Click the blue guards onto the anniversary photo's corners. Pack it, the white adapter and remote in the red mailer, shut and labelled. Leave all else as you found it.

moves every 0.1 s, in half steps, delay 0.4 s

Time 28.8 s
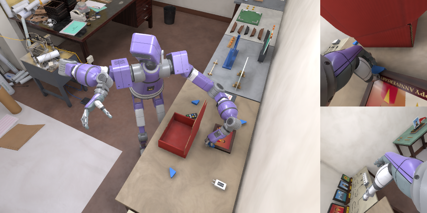C550 R429708393543535417410506456096t515488623i521606624m504606625r487607622e370703483 L587814425498600498594502535031t516476624i524430626m506430626r490457556e599769502

Lt499505500r500501505
L498498500t499503500m500500499r500501505
L491486497r500501504
L485476493502500500500t499499501r500501503
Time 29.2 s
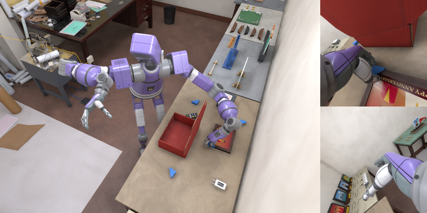C550 R429708393543535417410506456096t515488623i521606624m504606625r487607622e370703483 L587814425499600498594502535041t516482624i524425625m506425626r490458560e599769502

L472484489t500497500
L463504486504500497500
L474522490
L493526497t500499500
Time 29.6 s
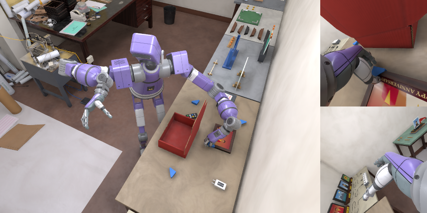C550 R429708393543535417410506456096t515488623i521606624m504606625r487607622e370703483 L585811424499600499594501535043t515484625i524426626m506425625r490459565e599769501

L502534502t499496500
L502540502t499495500
hold
Lt498495501
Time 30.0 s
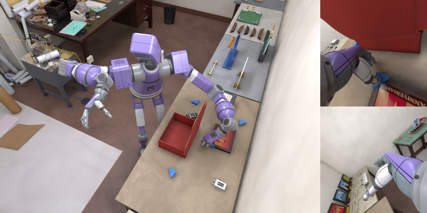C550 R429708393543535417410506456096t515488623i521606624m504606625r487607622e370703483 L581813422501600500594499535043t516484624i524426626m506425625r490460566e598770499

L501538504t498494501
hold
L501536504t497493501
L498524502t497493500
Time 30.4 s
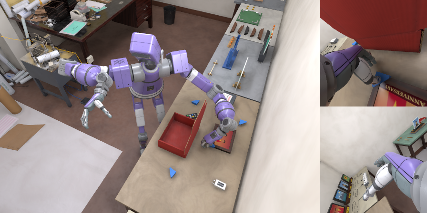C550 R429708394543535417410506456096t515488623i521606624m504606625r487607622e370703483 L581813422503600500594497535043t516483624i524426626m506425625r490460566e598770499

L498508502
L498488500t498493500
L498468498
L498456498t501499500
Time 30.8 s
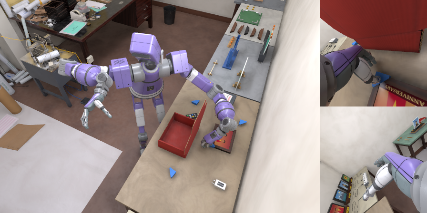C550 R429708393543535417410506456096t515488623i521606624m504606625r487607622e370703483 L581813422503600501594497535042t515482625i524426626m506425625r490460566e598770499

L498464500t501503500
L500482500t501504500
hold
hold
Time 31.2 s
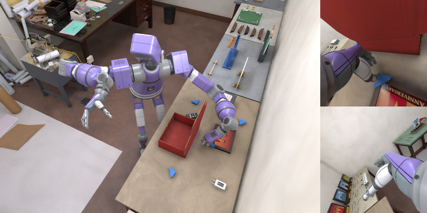C550 R429708393543535417410506456096t515488623i521606624m504606625r487607622e370703483 L581808422500600500594499535035t513476625i524426626m506425625r490460566e598768499

hold
L502486498491490495500t501502500i500499500m500499501
L505470495483478493500t501503500i500498500
L513462496474464490500m500499500
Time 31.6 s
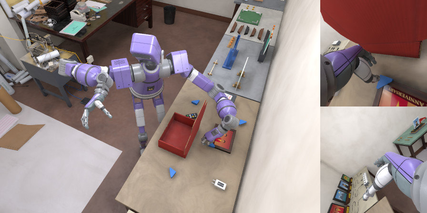C550 R429708393543535417410506456096t515488623i521606624m504606625r487607622e370703483 L581805422500600500594500535039t514480625i524426626m506425625r490460566e599768499

L519462493468452489500
L531456491466444492500e528474580
L544448486469440497500
L560436486476438502500
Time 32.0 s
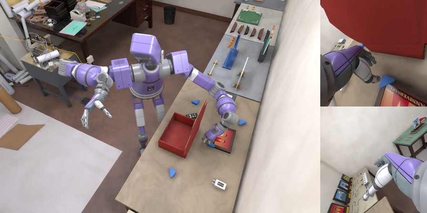C550 R429708393543535417410506456096t515488623i521606624m504606625r487607622e370703483 L582800421505599490588500547043t515482625i524424626m506424626r490460566e602767505

L571428488481436507500
L576422491486436511500
L579420497488436514500
L576416505491438516500
